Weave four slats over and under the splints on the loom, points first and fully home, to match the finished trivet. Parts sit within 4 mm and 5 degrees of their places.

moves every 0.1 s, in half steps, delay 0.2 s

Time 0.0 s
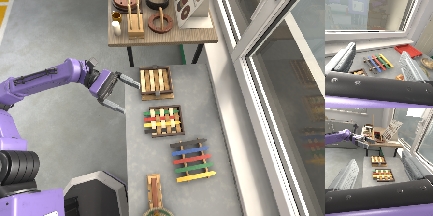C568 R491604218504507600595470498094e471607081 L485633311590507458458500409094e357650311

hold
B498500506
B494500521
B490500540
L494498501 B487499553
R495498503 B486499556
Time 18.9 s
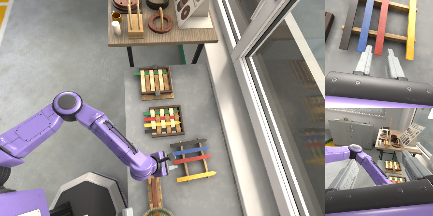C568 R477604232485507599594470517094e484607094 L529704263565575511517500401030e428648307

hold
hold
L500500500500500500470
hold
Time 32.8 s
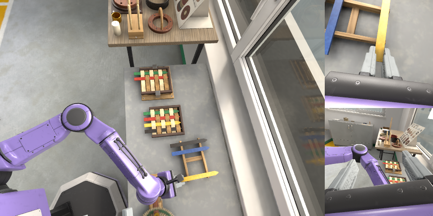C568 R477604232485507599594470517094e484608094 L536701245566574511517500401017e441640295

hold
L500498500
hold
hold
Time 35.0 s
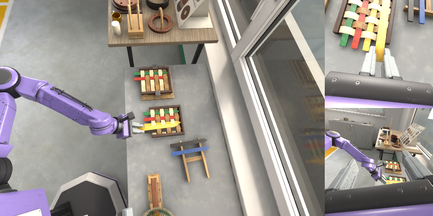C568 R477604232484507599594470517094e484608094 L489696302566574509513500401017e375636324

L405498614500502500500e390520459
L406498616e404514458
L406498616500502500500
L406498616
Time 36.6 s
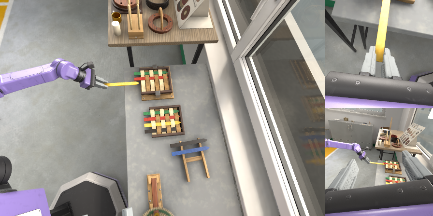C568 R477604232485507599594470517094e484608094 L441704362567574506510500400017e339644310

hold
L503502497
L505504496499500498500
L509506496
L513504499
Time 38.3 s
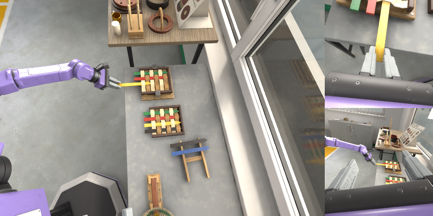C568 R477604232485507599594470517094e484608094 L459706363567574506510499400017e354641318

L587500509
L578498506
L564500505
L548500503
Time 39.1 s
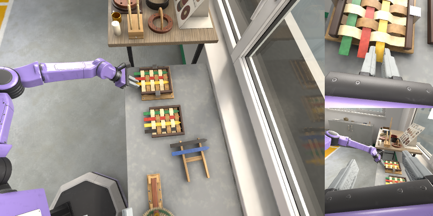C568 R477604232485507599594470517094e484608094 L482706365567574506510500400017e376636324

hold
hold
L504500500500500500510
L504500500500500500504
hold
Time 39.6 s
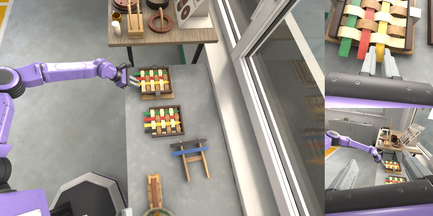C568 R477604232485507599594470517094e484608094 L483706365567574507510500401017e377636324

hold
L498496501
L498476501
L501452497
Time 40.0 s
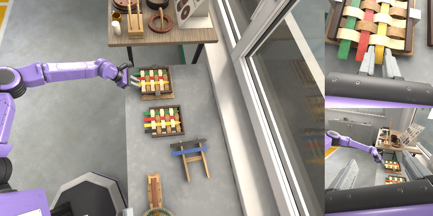C568 R477604232485507599594470517094e484608094 L484706365567574506510500400021e378636324

L507434480
L517430455
L530448422e482492498
L542472393500498500500e497490499
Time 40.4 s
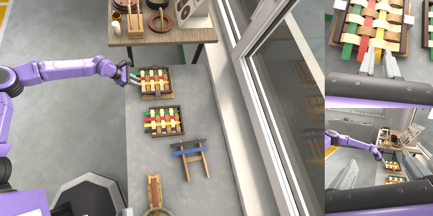C568 R477604232485507599594470517094e484608094 L484699364567574506510500401021e376635324

L550490373e509492501
L555496365500496500509
L555498361500496500500
L555500361
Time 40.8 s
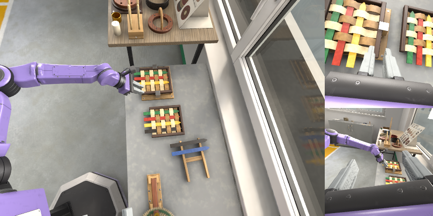C568 R477604232485507599594470517094e484608094 L490695348567574507511500401023e374633324

L555502359500496500500
L555500361
L553500361498496501500
L553500361
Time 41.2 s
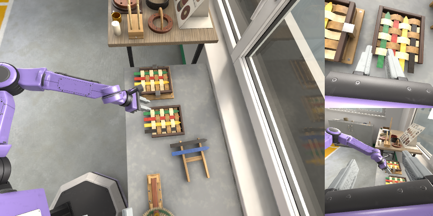C568 R477604232485507599594470517094e484607094 L499695326566574509513500401030e381630324

L553500361498496501500
L553502361
L553502366500496500500
L550500373
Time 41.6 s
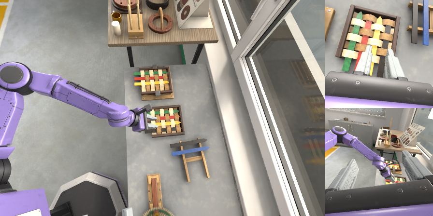C568 R477604232485507599594470517094e484607094 L507695305566575510515500401030e393627323

L540500394
L529500420500498500500
L518500452
L508500476
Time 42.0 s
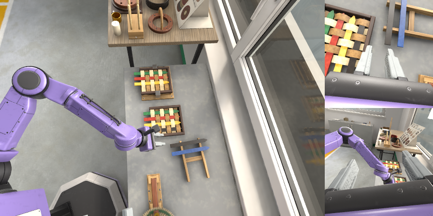C568 R477604232485507599594470517094e484607094 L515695286565575511516500401030e409624318

hold
hold
hold
L500500500
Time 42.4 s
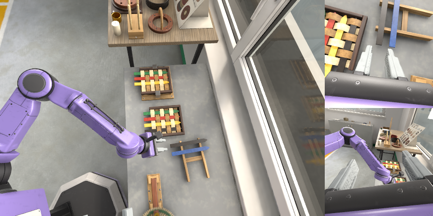C568 R477604232485507599594470517094e484607094 L517695281565575511517500401030e414624316

L503502501
L514512503
L527526504
L543540505
L552550506
L550552506
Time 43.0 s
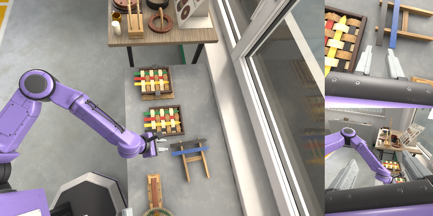C568 R477604232485507599594470517094e484608094 L518696281565575511517500401030e415625316

L543552507
L532544505
L523536504
L514522503
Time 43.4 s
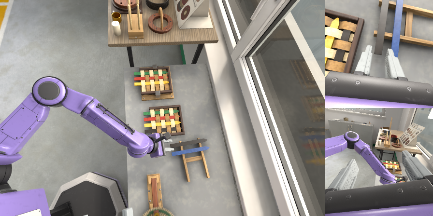C568 R477604232485507599594470517094e484607094 L526704283565575511517500401030e422629312

L507512502
hold
L500502500500500500470
hold
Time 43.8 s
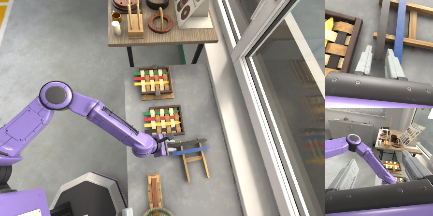C568 R477604232485507599594470517094e484607094 L529709283565575511517500401030e425632311

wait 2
L500498500
L500490500
L500478500
L500460500
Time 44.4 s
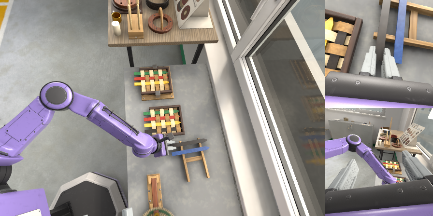C568 R477604232485507599594470517094e484608094 L529709283565575511517500401017e425632311

L500448500
L500442500
L500446500
L500462500
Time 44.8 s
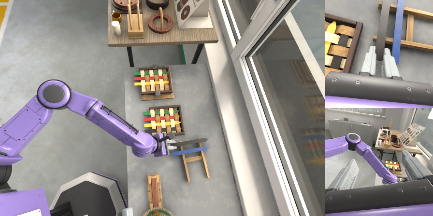C568 R477604232485507599594470517094e484608094 L529705283565575511517500401017e424630311

L500478500
hold
hold
hold
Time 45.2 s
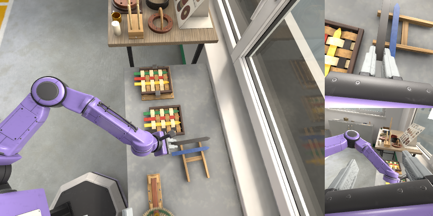C568 R477604232485507599594470517094e484608094 L529697283565575511517500401017e423626311

hold
L482498514
L462498530
L433498554500502500500
L412498571
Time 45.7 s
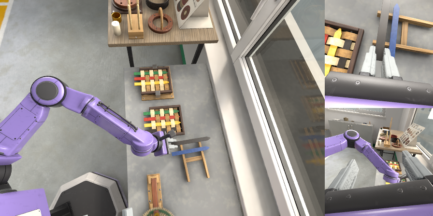C568 R477604232485507599594470517094e484608094 L529697283565575511517500401017e422626312

L396498581500502500500e378508551
L390498586500502500500
L388498586500502500500
L386498587
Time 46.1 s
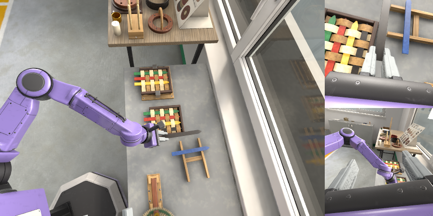C568 R477604232484507599594470517094e484608094 L517697293566575511516500401017e409626319

L384500588500502500500
L385498590498502501500
L385498590498504501500
L387498589
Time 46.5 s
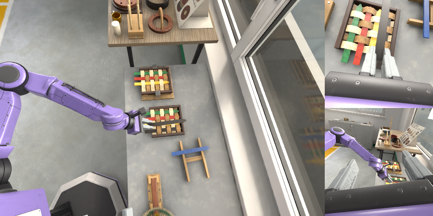C568 R477604232484507599594470517094e484608094 L501696305566575510515500401017e386629324

L386500587
L386500587500502500500
L384500588500502500500
L385498590500504500500
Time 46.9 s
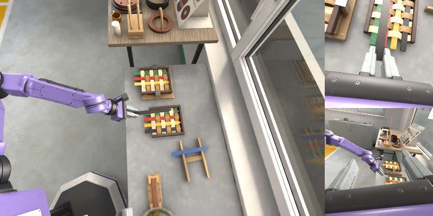C568 R477604232484507599594470517094e484608094 L481696321566575509513500401017e363636322

L383498591e409552441
L385498590
L385502590501502502500
L390506588501502502500
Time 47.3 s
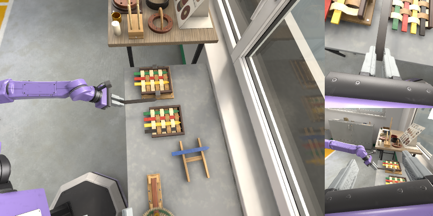C568 R477604232484507599594470517094e484608094 L463695335566574508512500401017e345646313

L409526576
L431544559500502500500
L461556539
L483554522
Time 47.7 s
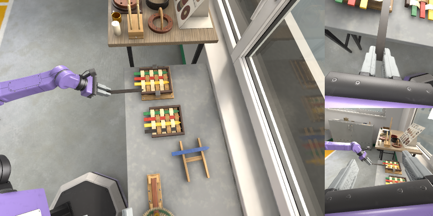C568 R477604232484507599594470517094e484608094 L446696348566575507511500401017e336651305

L495538508
L497522503
hold
hold
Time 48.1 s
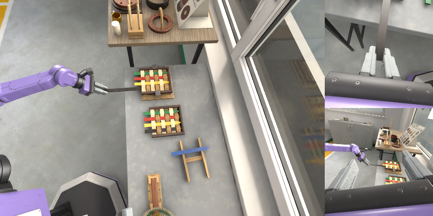C568 R477604232485507599594470517094e484608094 L441704353566575507510500401017e335653304

hold
L509498501
L518498502499500503500
L527496504
L532498505
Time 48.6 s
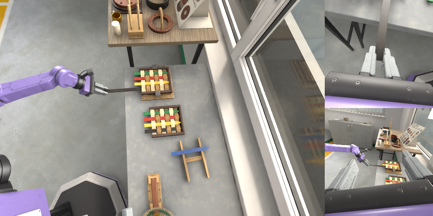C568 R477604232485507599594470517094e484608094 L441706353566575507510500401017e335653305

L538502504500500500500
L542504503
L546504503
L549502505
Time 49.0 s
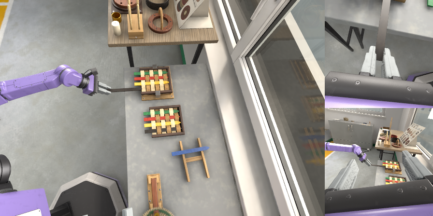C568 R477604232485507599594470517094e484608094 L445705354565575506510500401017e339651308

L558500505
L568498508
L580498508
L592498510
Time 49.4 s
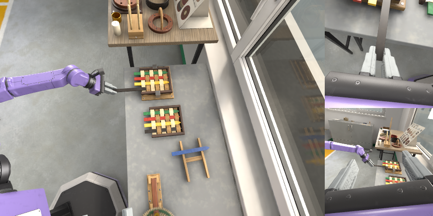C568 R477604232485507599594470517094e484608094 L454706355566575506510499401017e345647313

L596498510
L596498510
L587498509
L576500507
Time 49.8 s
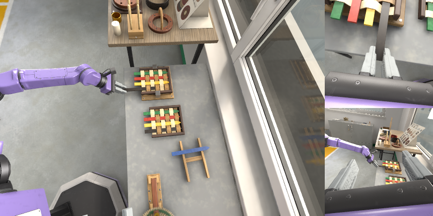C568 R477604232485507599594470517094e484608094 L467706356565575506510499400017e358639320

L562500506
L548500503
L531500503
hold
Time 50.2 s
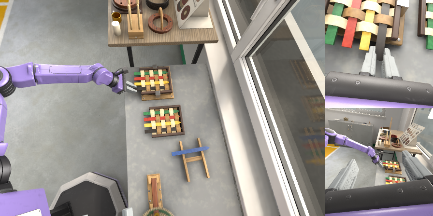C568 R477604232485507599594470517094e484608094 L479706357565575506510499401017e372632324

hold
hold
hold
L506500500502500499510
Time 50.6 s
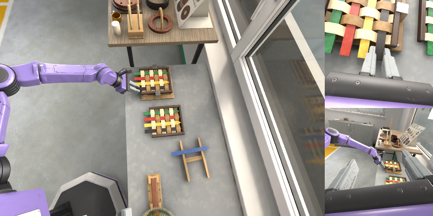C568 R477604232484507599594470517094e484608094 L483706358565576506510499400017e376631324

L508500499502500499504
hold
L500500500
L498486501
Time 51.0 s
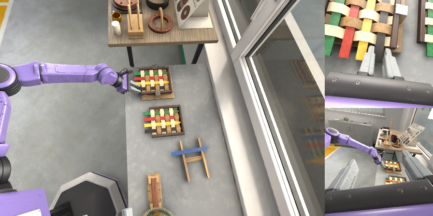C568 R477604232485507599594470517094e484608094 L484706358565575506510500400021e377631324

L498464501
L492436501
L480414499
L460400496
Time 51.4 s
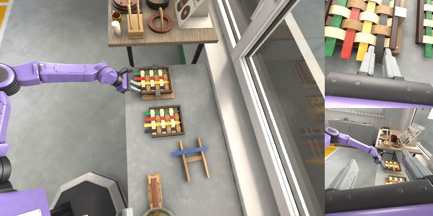C568 R477604232485507599594470517094e484608094 L484703358565575507510500400021e376631324

L440398493
L431410493498500501519
L437430492
L455454494
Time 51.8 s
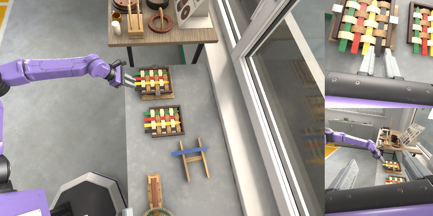C568 R477604232484507599594470517094e484608094 L477688357566575507510500401021e367631322

L474474495
L489488498500500500500
hold
hold
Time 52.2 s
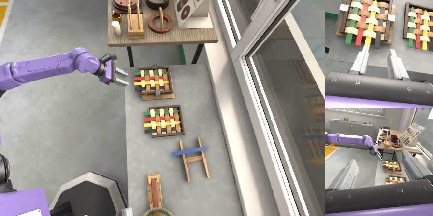C568 R477604232484507599594470517094e484608094 L471681356565575506510500401040e358637320

hold
hold
hold
hold
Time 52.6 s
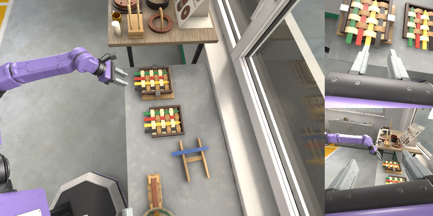C568 R477604232485507599594470517094e484608094 L470680356566575506510500401040e357638320

hold
hold
hold
hold
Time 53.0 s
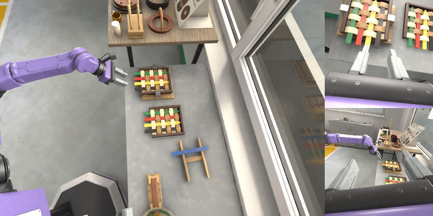C568 R477604232485507599594470517094e484608094 L470680356566575506510500401040e357638320

done
